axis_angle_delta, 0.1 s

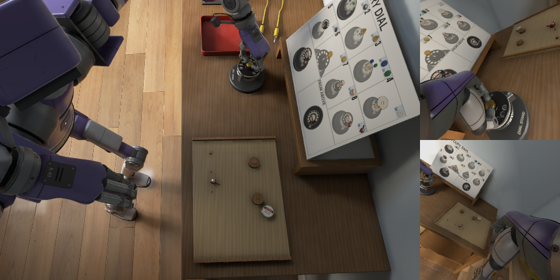R 311 -182 1202, 0 0 -100, 97 25 0, 96, tips 15 -12 123, 21 106 124, 4 106 125, -13 107 122. L 490 376 930, 0 1 -100, -88 48 0, 7, tips 17 -31 107, 18 -62 108, 7 -45 63, -10 -43 56. Base. Camera 531 -255 1732, -10 39 -92, 95 30 2

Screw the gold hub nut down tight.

right position: 0.0 0.0 0.0; thumb: 0.0 0.0 0.0
left position: 0.1 -0.1 -0.2; rotation: -0.01 0.02 -1.00 22.3; gripper: 0.0; thumb: 0.1 -1.2 -0.6; index: 0.2 1.2 -0.6; middle: 0.0 0.0 0.0; ring: 0.0 0.0 0.0
base: 0.0 0.0 0.0
